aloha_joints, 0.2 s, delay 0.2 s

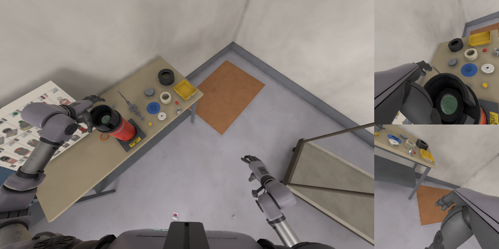R joints -53 35 131 7 -38 22, 229 -339 172, 0 0 -100, 99 15 0, 96, tips 15 -12 123, 26 105 124, 5 106 125, -16 106 122, -40 102 103. L joints -4 62 119 49 -71 27, 460 456 350, -8 0 -100, -100 1 8, 96, tips 15 38 107, 29 -132 104, 5 -133 105, -19 -133 102, -45 -125 82. Torso joints 558. Base. Camera 214 2 924, 35 1 -94, 2 -100 0
[-0.065, 1.082, 2.085, 0.860, -1.231, 0.471, 1.00, 0.015, 0.038, 0.107, 0.029, -0.132, 0.104, 0.005, -0.133, 0.105, -0.019, -0.133, 0.102, -0.045, -0.125, 0.082, -0.931, 0.607, 2.289, 0.124, -0.667, 0.390, 1.00, 0.015, -0.012, 0.123, 0.026, 0.105, 0.124, 0.005, 0.106, 0.125, -0.016, 0.106, 0.122, -0.040, 0.102, 0.103, 0.558, 0.000, 0.000, 0.000]

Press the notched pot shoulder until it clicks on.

[-0.063, 1.066, 2.078, 0.852, -1.233, 0.460, 1.00, 0.015, 0.038, 0.106, 0.029, -0.132, 0.105, 0.005, -0.134, 0.105, -0.019, -0.134, 0.102, -0.045, -0.125, 0.082, -0.931, 0.607, 2.289, 0.122, -0.667, 0.391, 1.00, 0.015, -0.012, 0.123, 0.026, 0.105, 0.124, 0.005, 0.106, 0.125, -0.016, 0.106, 0.122, -0.040, 0.102, 0.103, 0.558, 0.000, 0.000, 0.000]
